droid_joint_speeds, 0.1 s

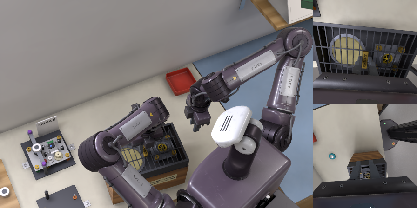R joints 149 43 -121 139 -67 37 118, 322 -151 261, 0 0 -100, -90 44 0, 22. L joints 126 14 -116 113 -62 26 -17, 398 19 194, 0 1 -100, -40 -91 -1, 14. Torso joints 818. Base. Camera -234 713 1802, 38 -44 -82, -69 -72 7

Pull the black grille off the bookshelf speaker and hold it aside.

[0.01, 0.01, 0.01, 0.02, 0.00, 0.00, 0.02, 0.80, 0.04, 0.02, 0.04, 0.02, -0.03, 0.04, 0.01, 1.00, 0.002, 0.000, 0.000, 0.00]
